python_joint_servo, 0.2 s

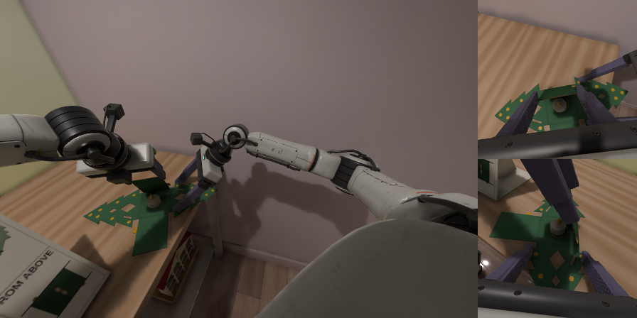R joints 47 48 -47 98 -94 61 -32, 544 -132 24, 30 64 -70, 91 -42 0, 100. L joints 114 5 -117 85 -91 49 59, 582 -66 102, 48 -23 -85, -42 -91 0, 79. Torso joints 271. Base. Camera 138 -52 452, 62 -48 -62, -61 -79 0
right.servo_j([0.823, 0.837, -0.822, 1.714, -1.639, 1.069, -0.551])
right.gripper.move(0.100)
left.servo_j([1.993, 0.090, -2.043, 1.477, -1.588, 0.860, 1.023])
left.gripper.move(0.079)
torso.move(0.271)
base.move(0.000, 0.000, 0.000)

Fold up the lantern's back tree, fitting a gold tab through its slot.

right.servo_j([0.830, 0.887, -0.806, 1.733, -1.602, 1.111, -0.573])
left.servo_j([1.982, 0.085, -2.039, 1.454, -1.572, 0.865, 0.999])
left.gripper.move(0.076)
